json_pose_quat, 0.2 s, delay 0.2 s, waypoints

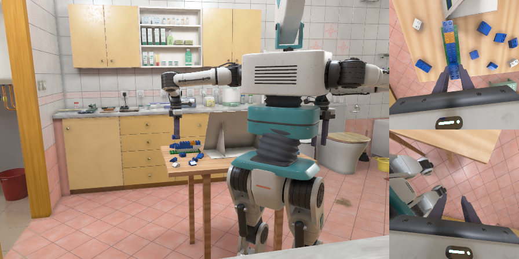R 259 -101 145, 0 0 -100, 83 -56 0, 46. L 136 683 108, 0 0 -100, -65 -76 0, 30. Base. Camera -1121 -418 475, 78 60 -19, 61 -79 -1
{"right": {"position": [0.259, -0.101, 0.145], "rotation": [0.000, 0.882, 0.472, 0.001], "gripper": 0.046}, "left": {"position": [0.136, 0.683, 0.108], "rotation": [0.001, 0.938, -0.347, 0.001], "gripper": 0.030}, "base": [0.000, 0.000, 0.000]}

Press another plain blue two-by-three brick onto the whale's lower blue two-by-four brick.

{"right": {"position": [0.259, -0.100, 0.144], "rotation": [0.000, 0.883, 0.470, 0.000]}, "left": {"position": [0.136, 0.686, 0.097], "rotation": [-0.003, 0.935, -0.355, -0.001], "gripper": 0.000}}
